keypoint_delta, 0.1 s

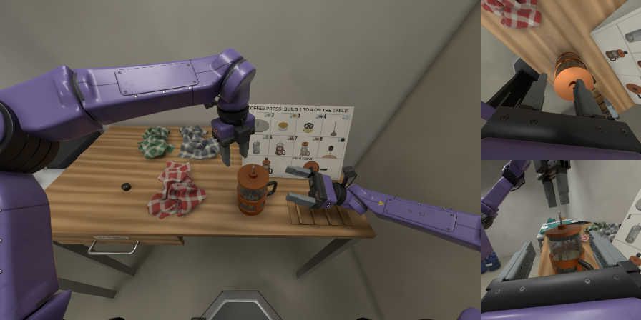R 154 394 296, -97 -17 17, 18 0 98, 94. L -15 314 327, 1 100 0, 82 -1 57, 47. Base. Head 0 45. Camera 1403, 0 71 71, 100 0 0

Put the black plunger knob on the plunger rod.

R501500500499500500499500500 L449503508498501498498500498 B500500500 E501500
